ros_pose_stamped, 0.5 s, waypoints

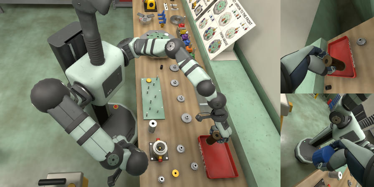R 361 -256 181, 0 0 -100, -91 41 0, 51, tips 12 6 105, 18 69 105, 4 70 105, -10 65 102. L 676 48 123, -1 0 -100, -94 33 0, 30, tips 13 -18 104, 18 -61 105, 3 -60 105, -10 -54 102. Base. Camera 504 -369 845, -28 49 -83, 84 54 4
right_pose: {position: {x: 0.3607, y: -0.2558, z: 0.1813}, orientation: {x: 0.544, y: -0.839, z: 0.000, w: 0.002}}
right_gripper: {position: 0.0512}
right_thumb: {thumb_x: 0.0121, thumb_y: 0.0062, thumb_z: 0.1045}
right_index: {index_x: 0.0177, index_y: 0.0694, index_z: 0.1054}
right_middle: {middle_x: 0.0036, middle_y: 0.0705, middle_z: 0.1054}
right_ring: {ring_x: -0.0104, ring_y: 0.0647, ring_z: 0.1023}
left_pose: {position: {x: 0.6759, y: 0.0479, z: 0.1232}, orientation: {x: 0.577, y: -0.817, z: -0.001, w: 0.003}}
left_gripper: {position: 0.0300}
left_thumb: {thumb_x: 0.0129, thumb_y: -0.0177, thumb_z: 0.1044}
left_index: {index_x: 0.0179, index_y: -0.0607, index_z: 0.1054}
left_middle: {middle_x: 0.0028, middle_y: -0.0600, middle_z: 0.1051}
left_ring: {ring_x: -0.0103, ring_y: -0.0545, ring_z: 0.1022}
base: {forward: 0.0000, left: 0.0000, turn_left: 0.000}

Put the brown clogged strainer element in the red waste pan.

right_pose: {position: {x: 0.3597, y: -0.2560, z: 0.1818}, orientation: {x: 0.544, y: -0.839, z: 0.000, w: 0.001}}
right_gripper: {position: 0.0365}
right_thumb: {thumb_x: 0.0140, thumb_y: 0.0392, thumb_z: 0.0975}
right_index: {index_x: 0.0164, index_y: 0.0502, index_z: 0.1024}
right_middle: {middle_x: 0.0038, middle_y: 0.0605, middle_z: 0.1034}
right_ring: {ring_x: -0.0103, ring_y: 0.0605, ring_z: 0.1012}
left_pose: {position: {x: 0.6784, y: 0.0503, z: 0.1199}, orientation: {x: 0.579, y: -0.815, z: 0.000, w: 0.002}}
left_gripper: {position: 0.0153}
left_thumb: {thumb_x: 0.0140, thumb_y: -0.0390, thumb_z: 0.0994}
left_index: {index_x: 0.0168, index_y: -0.0470, index_z: 0.1025}
left_middle: {middle_x: 0.0038, middle_y: -0.0522, middle_z: 0.1036}
left_ring: {ring_x: -0.0103, ring_y: -0.0536, ring_z: 0.1022}
base: {forward: 0.0001, left: 0.0001, turn_left: 0.000}
